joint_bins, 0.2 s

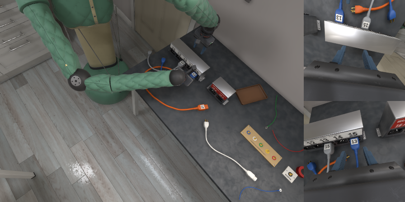R joints 59 -12 -79 73 -95 60 -43, 578 531 91, -33 64 -69, 90 44 -1, 52. L joints 121 -1 125 127 -99 -46 0, 453 619 176, 0 0 -100, -92 -40 0, 51. Torso joints 723. Base. Camera 1079 92 1053, -37 16 -91, 26 96 6

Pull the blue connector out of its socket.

125 125 127 124 126 122 130 121 128 128 128 128 128 128 128 119 128 128 128 128
